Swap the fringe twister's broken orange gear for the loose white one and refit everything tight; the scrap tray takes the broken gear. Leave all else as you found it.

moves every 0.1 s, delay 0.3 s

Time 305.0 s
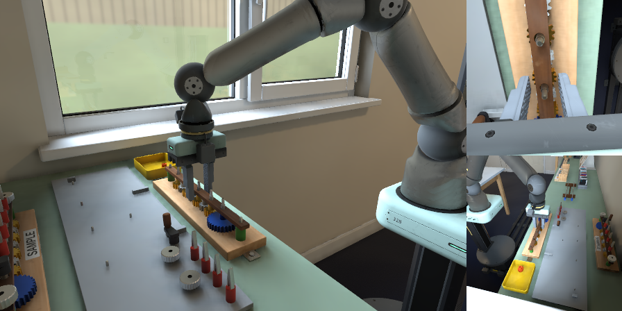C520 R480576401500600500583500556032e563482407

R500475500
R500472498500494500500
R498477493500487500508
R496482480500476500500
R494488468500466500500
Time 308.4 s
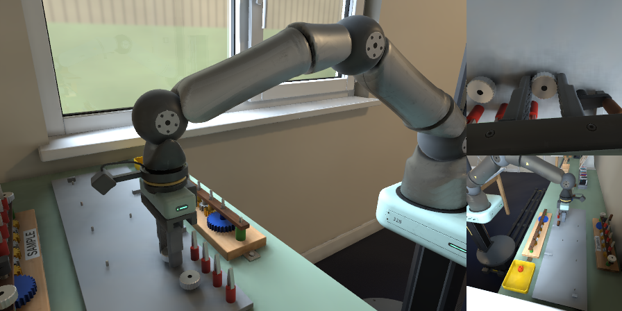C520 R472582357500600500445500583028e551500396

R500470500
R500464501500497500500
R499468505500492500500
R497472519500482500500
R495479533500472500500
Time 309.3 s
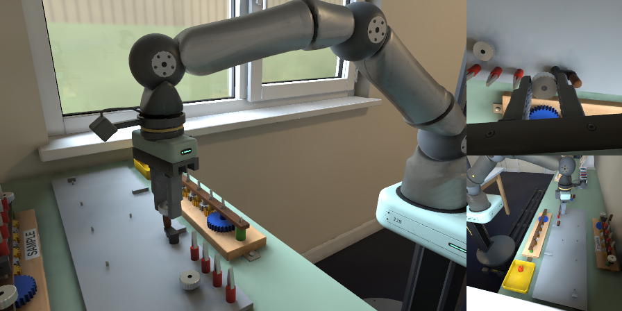C520 R470563368499600500420500560028e553492406

R492497552500460500500
R491499553500460500500
R491500552500460500500
R491502552501460500500
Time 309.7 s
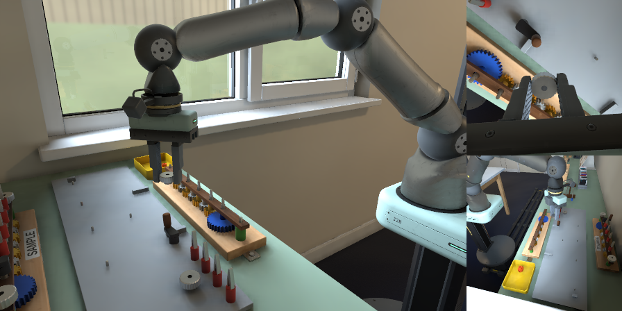C520 R466560391500600500400500504028e552490420

R492503551500461500500
R492505550500461500500
R492509545500465501500
R493511535500471501500
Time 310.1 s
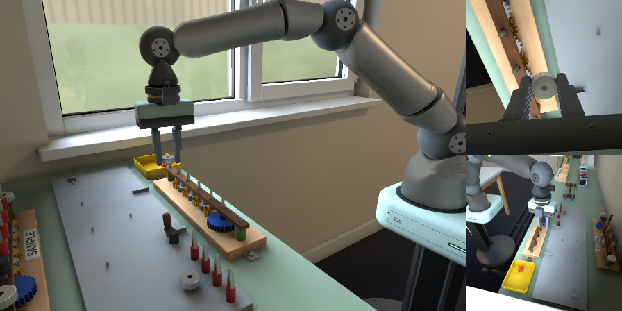C520 R462560414500600500416500446028e550491433

R496514521500481500500
R499515509500490500500
R500510502
R500503500500499500500
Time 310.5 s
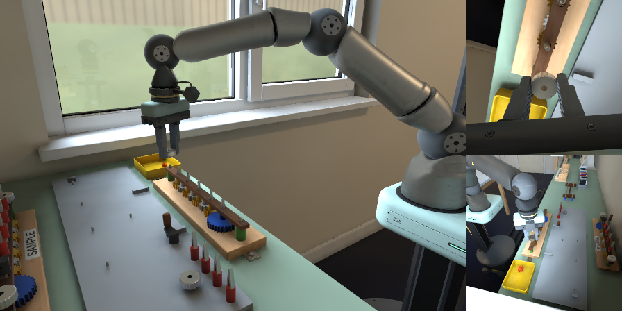C520 R459564432500600500451500413028e548495442

hold
hold
R500501500
R500503500
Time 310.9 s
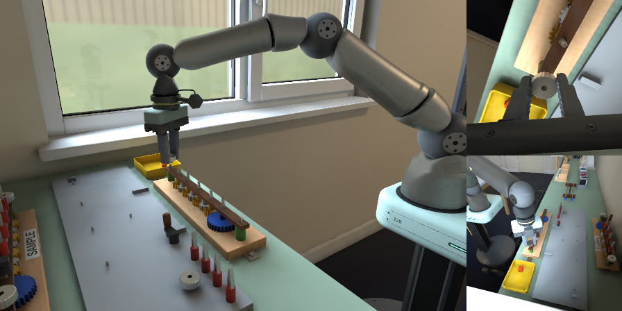C520 R459568433500600500456500410028e548495443

R500505500
R500505500
R500504500
R500504500
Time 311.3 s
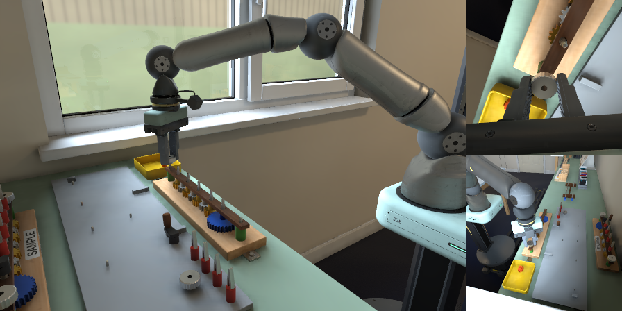C520 R459569433500600500456500410028e547496443

R500503500
hold
hold
R500501500500523500500
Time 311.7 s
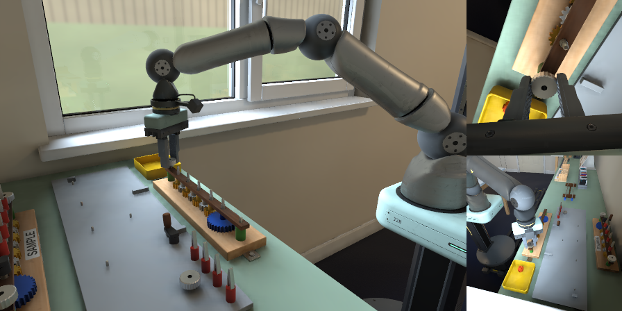C520 R459570433500600500456500410028e547496443

R500501500500546500500e500498494
R500501500500553500500
R500501500500554500500
R500501500500555500500
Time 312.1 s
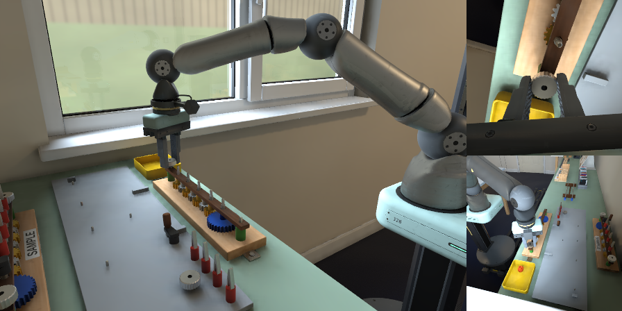C520 R459570433500600500428500430028e547495442

R500501500500555500500
R500501500500554500500
R500501500500554500500
R500501500500555500500
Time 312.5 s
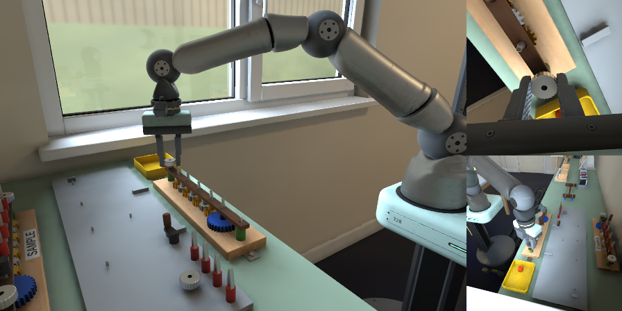C520 R459570433500600500400500506028e548494437

R500501500500555500500
R500501500500554500500
R500501500500555500500
R500501500500555500500
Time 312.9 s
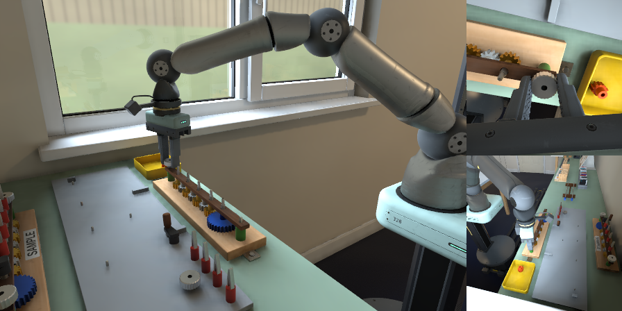C520 R459570433500600500438500578028e548494432

R500501500500554500500
R500501500500554500500
R500501500500554500500
R500501500500555500500
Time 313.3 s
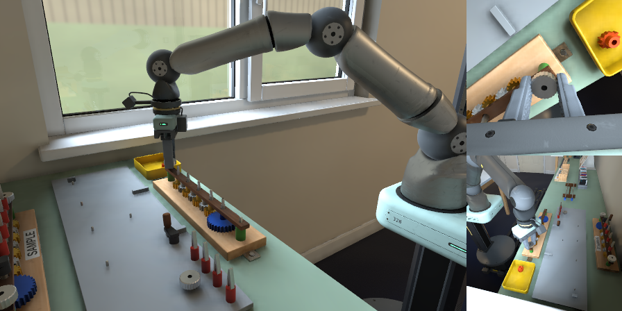C520 R459570433500600500516500599028e548494427

R500501500500555500500
R500501500500554500500
R500501500500554500500
R500501500500555500500
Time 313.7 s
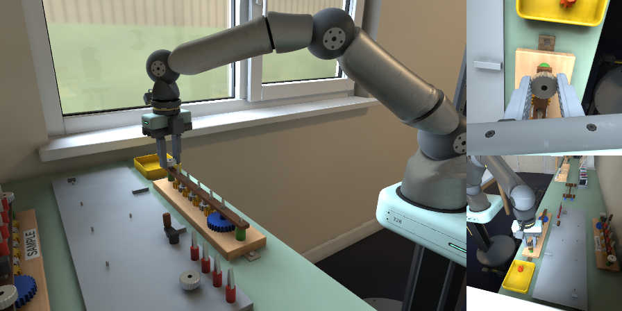C520 R459571433500600500584500554028e547495422

R500501500500555500500
R500501500500555500500
R500501500500554500500
R500501500500554500500
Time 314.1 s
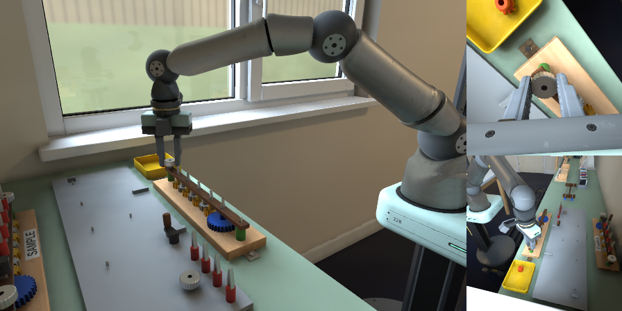C520 R459571433500600500597500474028e546497417

R500501500500551500510
R500501500500531500500
R500501500500511500500
hold
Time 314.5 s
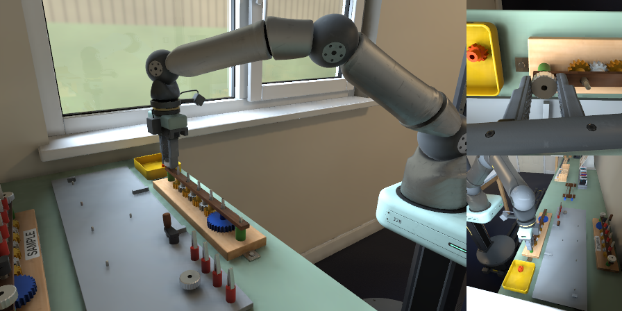C520 R459571433500600500548500412028e546499413

hold
hold
R500500500500495500500
R500500500500476500500
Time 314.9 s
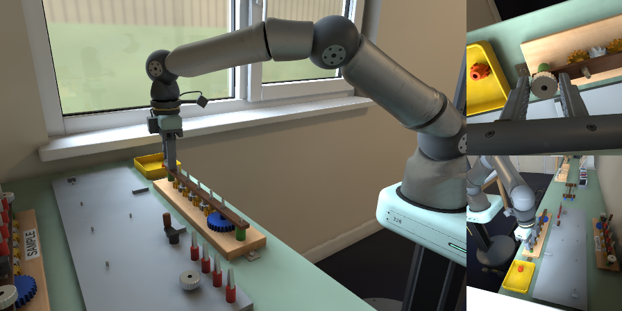C520 R459571433500600500539500408038e546499413

R500500500500456500500
R500499501500448500500
R500500500500446500500
R500500500500446500500
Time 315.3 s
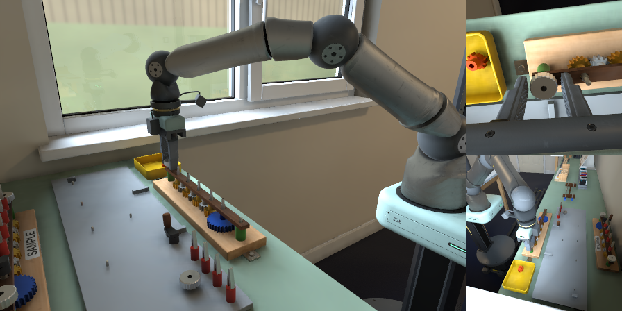C520 R459571433500600500568500427038e546498415

R500500500500445500500
R500499500500445500500
R500500500500445500500
R500500500500446500500
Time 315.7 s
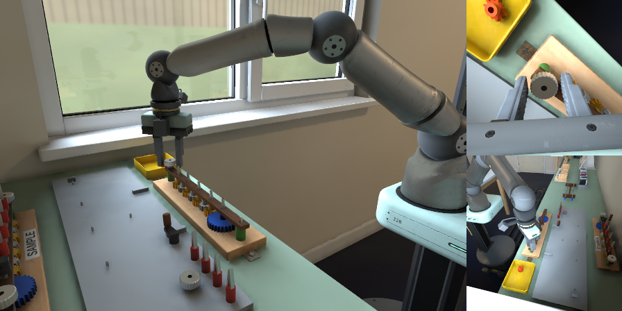C520 R459571433500600500600500501038e547496419

R500500500500446500500
R500500500500446500500
R500500501500446500500
R500500500500445500500
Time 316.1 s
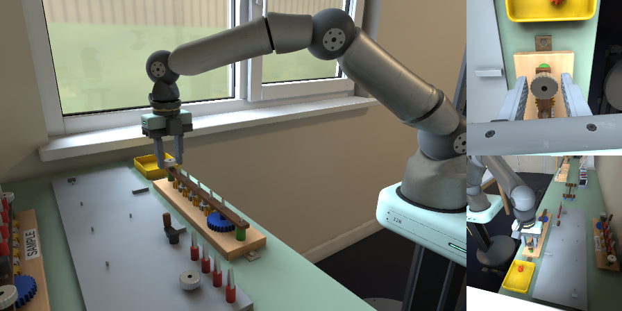C520 R459571433500600500566500575038e547495424

R500500499500445500500
R500500500500446500500
R500499500500446500500
R500499500500445500500
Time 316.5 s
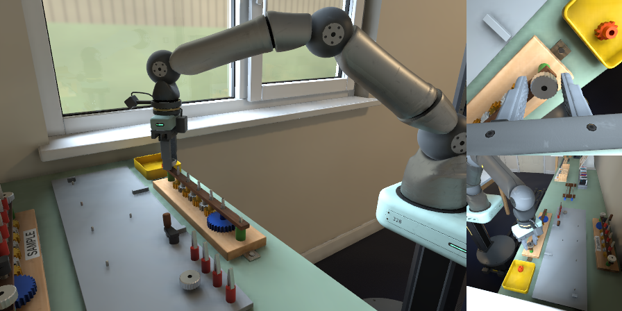C520 R459571433499600500488500599038e548494429

R500500500500446500500
R500501500500446500500
R500500500500445500500
R500500500500445500500
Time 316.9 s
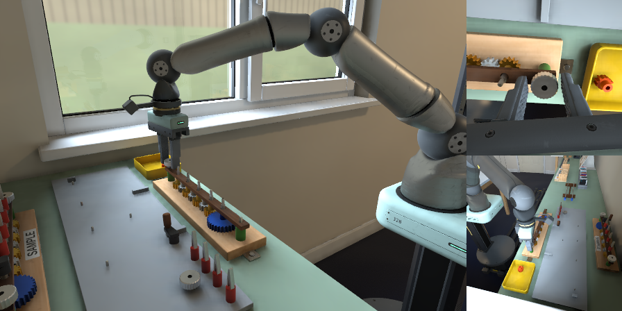C520 R459571433500600500419500558038e548494434

R500500500500446500500
R500500500500446500500
R500500500500446500500
R500500500500446500500
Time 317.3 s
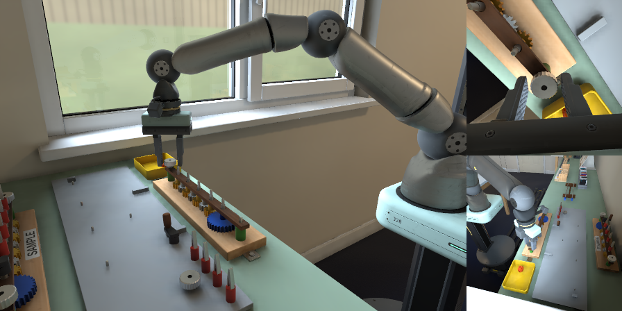C520 R459571433500600500402500479038e547495439

R500500500500449500500
R500500500500469500500
R500500499500490500500
R500500500
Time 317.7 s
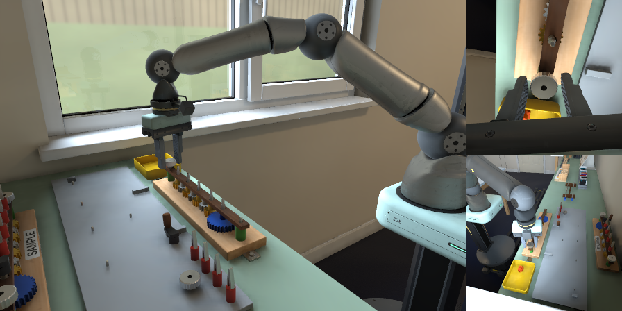C520 R459571433500600500448500414038e547496443

hold
R500500500500500500462
R500500500
hold
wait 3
